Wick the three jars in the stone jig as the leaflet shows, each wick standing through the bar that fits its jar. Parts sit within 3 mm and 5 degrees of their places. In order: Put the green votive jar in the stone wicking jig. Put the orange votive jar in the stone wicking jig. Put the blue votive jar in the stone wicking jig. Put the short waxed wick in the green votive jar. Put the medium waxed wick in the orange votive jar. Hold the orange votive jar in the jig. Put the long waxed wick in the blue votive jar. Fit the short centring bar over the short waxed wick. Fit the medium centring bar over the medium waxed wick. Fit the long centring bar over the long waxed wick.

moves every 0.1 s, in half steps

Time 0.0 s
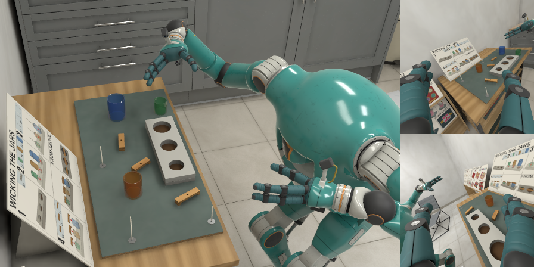C540 R488701566498507400406534504126t500425646i512574647m488574647e534752646 L547694450408507539540532586126t500575645i512426647m488426647e668716409

hold
B500500494
B500500479
B500500461
B500500449
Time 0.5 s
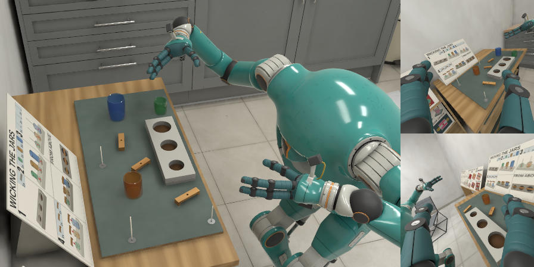C540 R490700576490507401407534512126t500425646i512574647m488574647e540752651 L540694456412507547546532583126t500575645i512426647m488426647e660716406

B500500446
B500500453
B500500468
B500500486
hold
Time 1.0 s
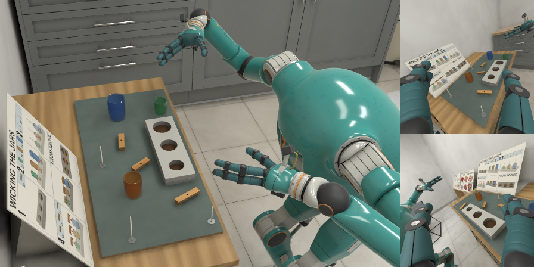C540 R496701590478507403409534523126t500425646i512574647m488574647e557752660 L530694465418507557556532576126t500575645i512426647m488426647e640716401

hold
hold
hold
hold
R501502496503498497500
R505508486510496492500e487490502
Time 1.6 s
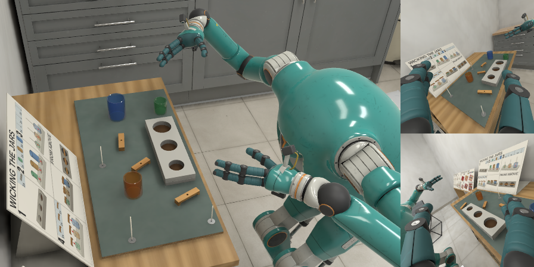C540 R496701589479509403409535522126t500425646i512574647m488574647e556752660 L530694465418507557556532576126t500575645i512426647m488426647e641716401

R509516473519496488500e476482503
R511522464530496482500e465470506
R512530460539498476500e456458506
R512536463547504472500e451448507
R511540473554512471500e446436505
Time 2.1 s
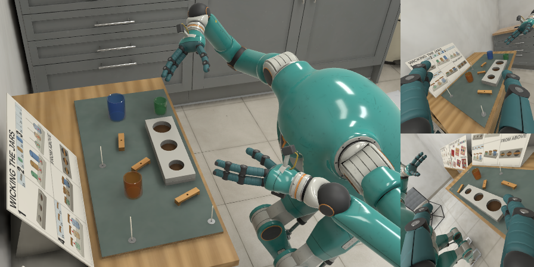C540 R499710580485545412417543536126t500425646i512574647m488574647e547743661 L530694465418507557556532576126t500575645i512426647m488426647e641716401

R506538484557522473500e449428505
R501534499558532478500e452424502
R494526513557542485500e457420499
R490516526553550492500e466420499
R486504533547554499500e473422497
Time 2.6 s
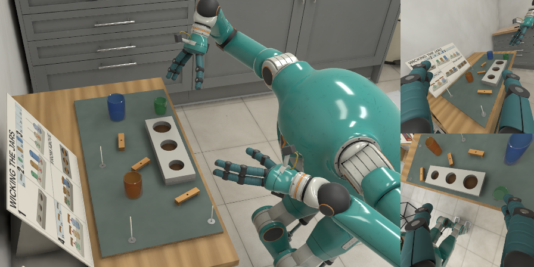C540 R497718584470584454445524580126t500425646i512574647m488574647e535723661 L530694465418507557556532576126t500575645i512426647m488426647e641716401

R486494536537552504500e480426492
R487486535530548509500e485434492
R490484532523540510500e493448496
R494484524515530511500e497464497
R498490514507518507500e497482497
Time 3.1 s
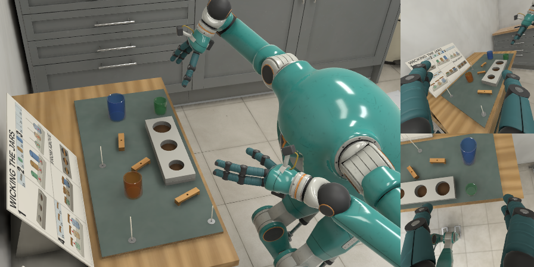C540 R494715593452587488478501598126t500425646i512574647m488574647e532708660 L530694465418507557556532576126t500575645i512426647m488426647e641716401

R497496506503508503500
hold
hold
hold
R484522499501498499500t500507500i500494500m500494500e509504505 L509488484
R466546496503496497500t500512500i500488500m500488500e519502512 L520476464
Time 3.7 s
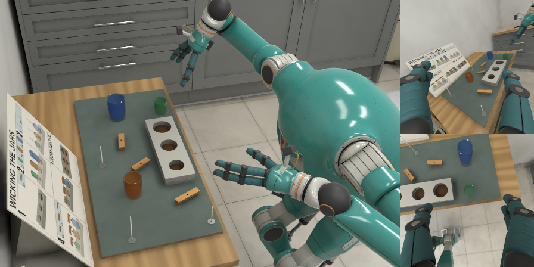C540 R493716593452587490480500598126t500426646i512573647m488573647e532707660 L531694464418507557556532576126t500575645i512426647m488426647e641717401

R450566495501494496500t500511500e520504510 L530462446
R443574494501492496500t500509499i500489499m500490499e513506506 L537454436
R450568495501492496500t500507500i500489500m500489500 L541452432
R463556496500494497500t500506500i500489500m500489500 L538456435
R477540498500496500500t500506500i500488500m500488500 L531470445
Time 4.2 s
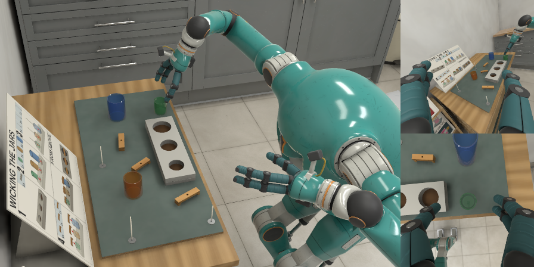C540 R480733592456589488474500596096t500441646i512554647m488554647e535708662 L541682448418507557556532576126t500575645i512426647m488426647e642728403

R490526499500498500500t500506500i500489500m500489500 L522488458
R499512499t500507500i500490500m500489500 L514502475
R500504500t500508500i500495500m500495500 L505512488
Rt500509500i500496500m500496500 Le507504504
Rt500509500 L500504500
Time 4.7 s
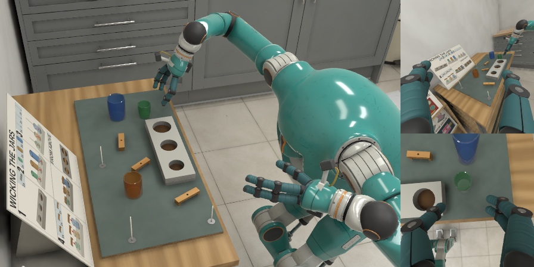C540 R479737591456589488473500596073t500452646i512542647m488542647e535709662 L544682441418507557556532576126t500575645i512426647m488426647e643731404

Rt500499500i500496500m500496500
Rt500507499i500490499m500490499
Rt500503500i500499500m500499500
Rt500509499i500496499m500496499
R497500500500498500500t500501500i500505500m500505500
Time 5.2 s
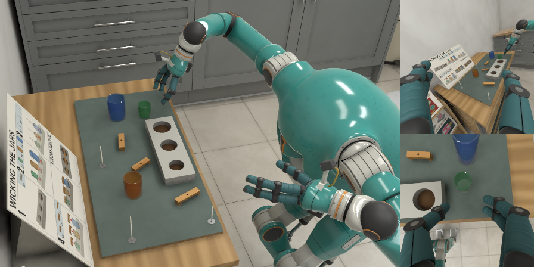C540 R479737591456589488473500596060t500459646i512537646m488537646e535709662 L544682441418507557556532576126t500575645i512426647m488426647e643731404

R486498495500490500500t500499500
R471494487500482500500
R458490481501474501500
R452490478500468500500
R457494482499470501500
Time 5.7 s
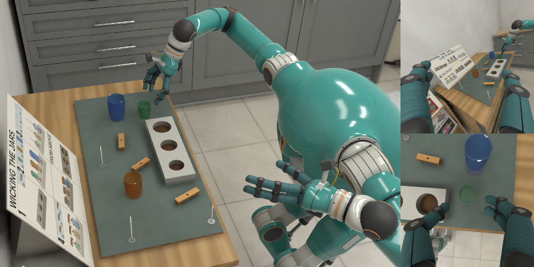C540 R471735588460589480456500590065t500459645i512540646m488540646e533702660 L544682441418507557556532576126t500575645i512426647m488426647e643731404

R465502487499478501500
R480508492499486501500
R490508496499490501500
R497506497
hold
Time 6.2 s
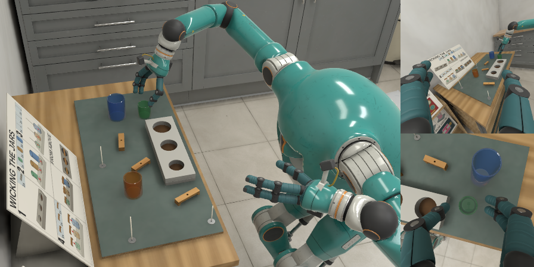C540 R466737585462589474444500583065t500459645i512540646m488540646e532698659 L544682441418507557556532576126t500575645i512426647m488426647e643731404

hold
hold
hold
R501516501t500505500i500495500m500495500
R500532500
R500540500t500505500m500495500
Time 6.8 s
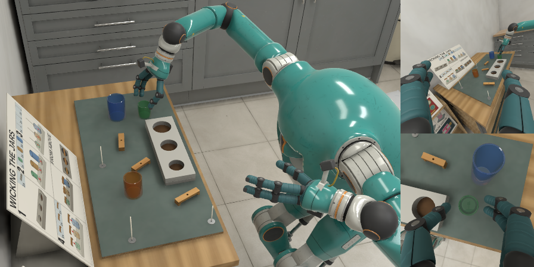C540 R466740585462589474444500583059t500462646i512538646m488538646e532700660 L544682441418507557556532576126t500575645i512426647m488426647e643731404

R500538500t500505500i500495500m500495500
R500530500t500505500i500495500m500495500
R500520500t500505500m500495500
Rt500505500i500495500m500495500
R500504500t500505500i500495500m500495500
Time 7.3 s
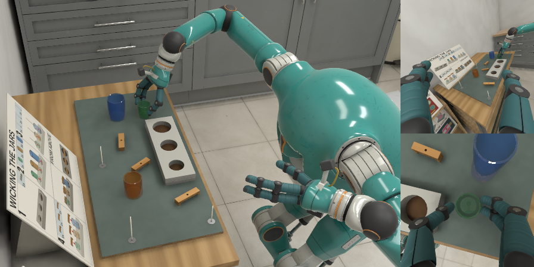C540 R466747585462589474444500583046t500468646i512532646m488531646e533702660 L544682441418507557556532576126t500575645i512426647m488426647e643731404

Rt500505500i500495500m500495500
Rt500505500i500495500m500495500
Rt500505500i500495500m500495500
Rt500503499i500499500m500499500
Rt500507498i500496499m500496499
Rt500511496i500493498m500493498
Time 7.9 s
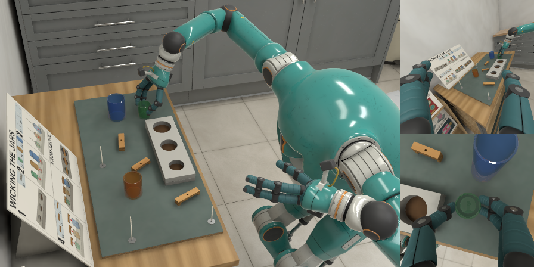C540 R466747585462589474444500583038t500472646i512528647m488528647e533702660 L544682441418507557556532576126t500575645i512426647m488426647e643731404

R500496500i500492498m500492498
R503476497500496500500t500512497i500491498m500491498
R505454488500492500500t500511497
R515446462501488501500
R527450435501484501500 L500500500
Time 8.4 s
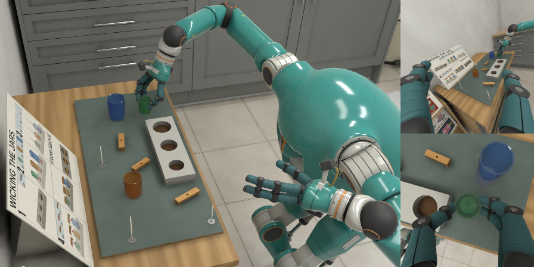C540 R467739582463589472440500580036t500474645i512528647m488527647e532696658 L544682441418507557556532576126t500575645i512426647m488426647e643731404

R534466418500484500500e507352444
R537482412500482500500
R540496406499480499500
R539498403499480499500
R539498403497482500500
